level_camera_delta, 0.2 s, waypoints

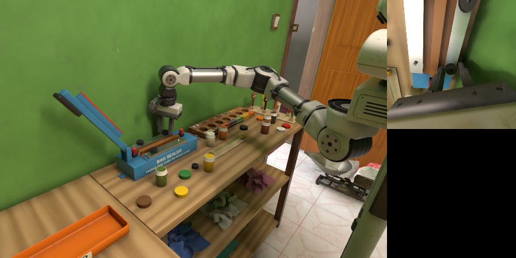R -99 409 857, -9 99 11, -95 -11 29, 34. Base. Camera 495, 2 42 91, 100 -4 0

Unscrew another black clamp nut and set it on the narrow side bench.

R500501499495551505500 B500500500
